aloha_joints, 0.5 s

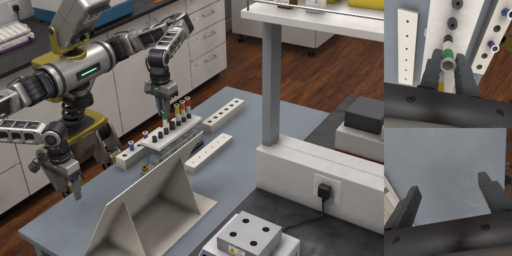R joints 121 78 -122 110 -85 86 -59, 380 -380 121, 0 0 -100, -100 0 0, 80. L joints 113 21 -101 94 -68 87 -20, 426 46 209, 0 0 -100, -100 0 0, 19. Torso joints 414. Base. Camera 1506 -1112 1071, -55 66 -51, 79 60 -7
[1.979, 0.367, -1.760, 1.646, -1.193, 1.511, -0.342, 0.18, 2.104, 1.357, -2.130, 1.928, -1.481, 1.503, -1.030, 0.73, 0.414, 0.000, 0.000, 0.000]

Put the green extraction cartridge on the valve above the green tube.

[1.962, 0.368, -1.769, 1.656, -1.210, 1.494, -0.335, 0.09, 2.104, 1.357, -2.130, 1.928, -1.481, 1.503, -1.030, 0.73, 0.414, 0.000, 0.000, 0.000]
